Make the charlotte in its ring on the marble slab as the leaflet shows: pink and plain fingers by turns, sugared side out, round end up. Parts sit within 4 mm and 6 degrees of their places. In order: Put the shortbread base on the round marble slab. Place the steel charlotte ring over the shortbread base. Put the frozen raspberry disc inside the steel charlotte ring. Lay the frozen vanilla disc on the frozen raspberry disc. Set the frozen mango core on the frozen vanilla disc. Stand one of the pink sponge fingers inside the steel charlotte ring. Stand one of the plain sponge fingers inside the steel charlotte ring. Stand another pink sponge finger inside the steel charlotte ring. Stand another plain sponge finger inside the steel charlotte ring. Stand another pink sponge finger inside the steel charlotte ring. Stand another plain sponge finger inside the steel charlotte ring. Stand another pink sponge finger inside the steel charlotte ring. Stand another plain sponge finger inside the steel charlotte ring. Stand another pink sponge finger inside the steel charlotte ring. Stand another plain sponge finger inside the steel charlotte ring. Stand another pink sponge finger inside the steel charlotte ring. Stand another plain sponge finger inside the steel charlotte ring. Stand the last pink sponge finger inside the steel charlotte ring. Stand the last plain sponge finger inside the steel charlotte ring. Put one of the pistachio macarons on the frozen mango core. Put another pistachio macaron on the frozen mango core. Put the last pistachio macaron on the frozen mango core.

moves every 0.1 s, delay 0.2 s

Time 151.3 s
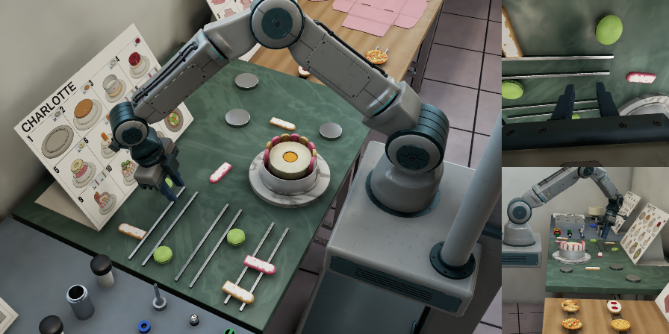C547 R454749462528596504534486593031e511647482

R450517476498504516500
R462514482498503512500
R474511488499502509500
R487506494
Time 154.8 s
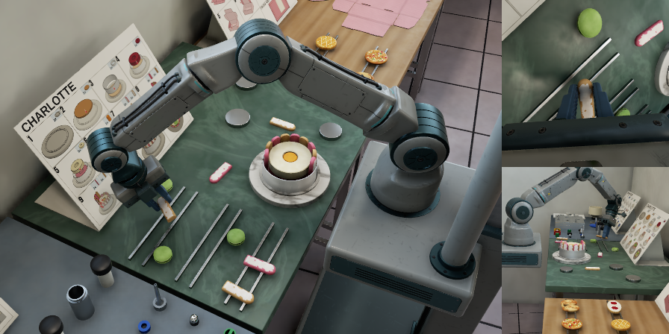C547 R452749458537591520583458538022e504653465

R547485517533530489500e502498478
R546484517535528491500e503498478
R546483517537525492500e503499479
R546483517538523493500e502500481
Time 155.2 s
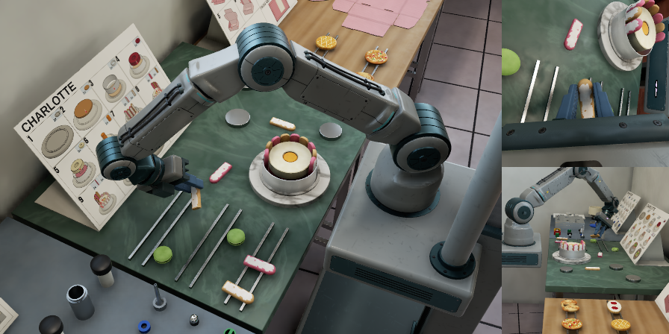C547 R470743464562571533578442479022e505651457

R545484517540520494500
R545484516542518494500
R544485516543515495500
R543485516543511496500
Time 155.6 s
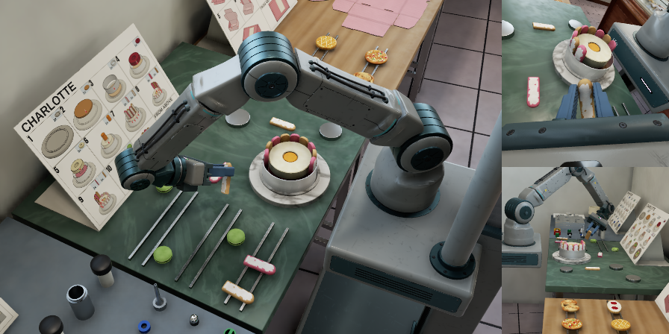C547 R489736470579544542559461430022e507650449

R540486514541507496500
R535488512536505497500
R526493509528503498500
R517496507519501499500
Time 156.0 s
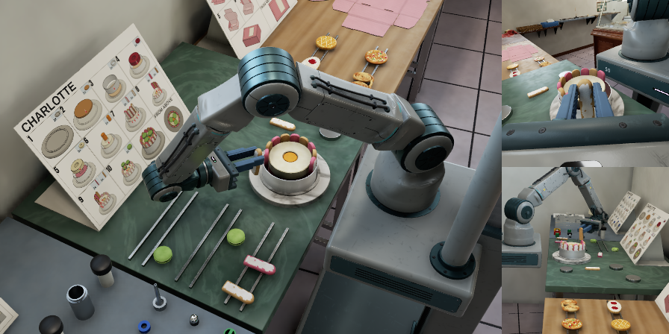C547 R506730476588512547546506412022e507652441

R509499503510500499500
hold
hold
hold
